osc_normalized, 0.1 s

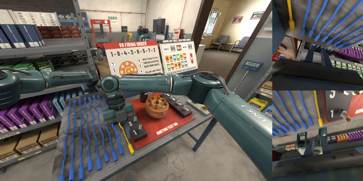R 329 31 991, -43 -17 -89, 38 -92 -1, 23. L 693 280 963, 51 36 -78, -58 81 0, 23. Base. Camera 118 -5 1343, 83 -4 -55, -5 -100 0

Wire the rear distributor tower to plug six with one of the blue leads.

[-0.013, 0.040, -0.060, -0.013, 0.014, 0.008, 0.59, 0.083, -0.056, -0.020, 0.018, -0.049, -0.081, 0.57, 0.000, 0.000, 0.000]
